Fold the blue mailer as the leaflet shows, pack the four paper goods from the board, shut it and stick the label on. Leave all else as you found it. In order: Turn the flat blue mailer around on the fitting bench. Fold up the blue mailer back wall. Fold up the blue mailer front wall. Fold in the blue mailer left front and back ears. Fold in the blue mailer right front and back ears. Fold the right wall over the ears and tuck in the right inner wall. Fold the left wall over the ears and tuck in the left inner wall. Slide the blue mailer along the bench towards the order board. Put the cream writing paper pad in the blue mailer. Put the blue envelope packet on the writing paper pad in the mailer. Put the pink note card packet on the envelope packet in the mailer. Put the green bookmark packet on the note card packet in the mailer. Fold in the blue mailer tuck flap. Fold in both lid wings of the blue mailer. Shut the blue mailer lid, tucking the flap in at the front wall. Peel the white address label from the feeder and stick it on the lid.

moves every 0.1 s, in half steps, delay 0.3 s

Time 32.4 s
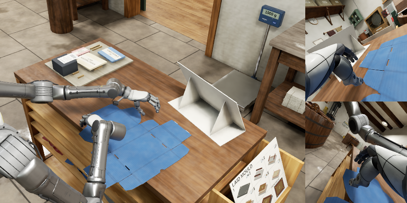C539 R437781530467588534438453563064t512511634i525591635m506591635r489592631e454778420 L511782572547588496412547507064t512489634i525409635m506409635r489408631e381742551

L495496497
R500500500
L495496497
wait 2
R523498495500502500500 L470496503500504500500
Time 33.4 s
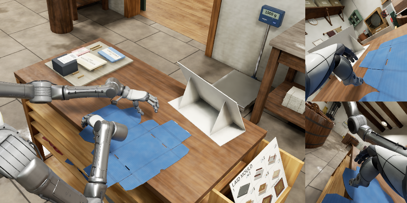C539 R441781530467588534439453564064t512511634i525591635m506591635r489592631e454778419 L507781572547588496412547509064t512489634i525409635m506409635r489408631e379743552

R632492477500518498500e544470486 L367494519498518500500e383502554
R632492475500518500500e543468491 L369492519498520500500
R632492475500518500500e542466495 L369492519498520500500
R629492480500518498500e540466504 L374494515498520500500
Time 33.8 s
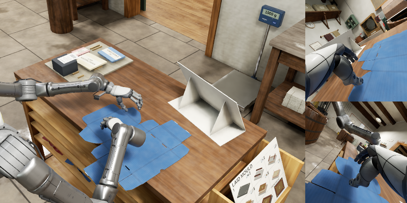C539 R465780525471588538446453570064t512511634i525591635m506591635r489592631e461774415 L484780576546588492413547517064t512489634i525409635m506409635r489408631e358750563

R620492488500518498500 L381494508498518502500
R600496507500518498500 L399496489498520502500
R576498530500518498500 L421496468498520500500
R548500561500520498500 L450500441498520500500
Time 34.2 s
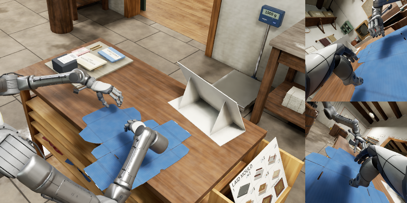C539 R493779521476588541456452576064t512511634i525591635m506591635r489592631e470767413 L459779579545588486417548528064t512489634i525409635m506409635r489408631e334749571

R521502586500520498500 L473502416498520502500
R498502611500520498500 L495504395498520502500
R481504627500520498500 L508506379498520500500
R472506635500520498500 L517506371498520500500
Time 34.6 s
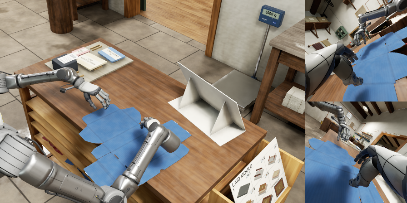C539 R507779529481588544466452581064t512511634i525591635m506591635r489592631e475762420 L445779571543588480421547538064t512489634i525409635m506409635r489408631e320749572

R470506636501520496500 L518506369498520500500
R470504636501522496500 L519504371500520500500
R470504632502520498500 L518506375500518500500
R473512610502516498500 L514514397500516498500
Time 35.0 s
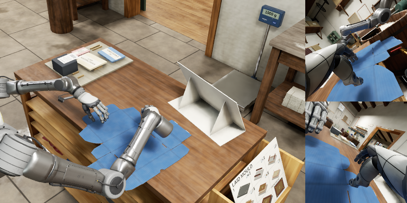C539 R506780555486588545477453585064t512511634i525591635m506591635r489592631e472760438 L446780547539588474426547549064t512489634i525409635m506409635r489408631e322753569

R477524581501514496500 L509526422498512498500
R485536544 L505538456
R489544517 L502544481500502500500
R495540503 L499540494
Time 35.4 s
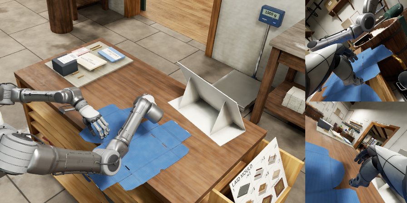C539 R502783580492588546488453587064t512511634i525591635m506591635r489592631e466753459 L450783523536588470433547557064t512489634i525409635m506409635r489408631e329758564

R496530499 L500530498
R498514498 L500516498
hold
hold
